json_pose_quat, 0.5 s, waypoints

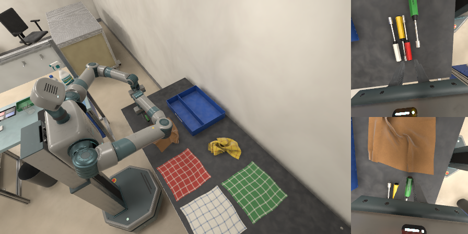R 459 169 55, 0 -1 -100, -100 -2 0, 21. L 493 365 60, 0 -1 -100, -100 0 0, 33. Base. Camera 322 -797 1150, 23 60 -77, 85 -50 -13
{"right": {"position": [0.459, 0.169, 0.055], "rotation": [0.004, 0.714, -0.700, 0.001], "gripper": 0.021}, "left": {"position": [0.493, 0.365, 0.060], "rotation": [0.001, 0.706, -0.708, 0.003], "gripper": 0.033}, "base": [0.000, 0.000, 0.000]}

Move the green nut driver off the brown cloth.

{"right": {"position": [0.458, 0.220, 0.024], "rotation": [-0.001, 0.707, -0.707, 0.001], "gripper": 0.015}, "left": {"rotation": [0.000, 0.707, -0.708, 0.001], "gripper": 0.030}}
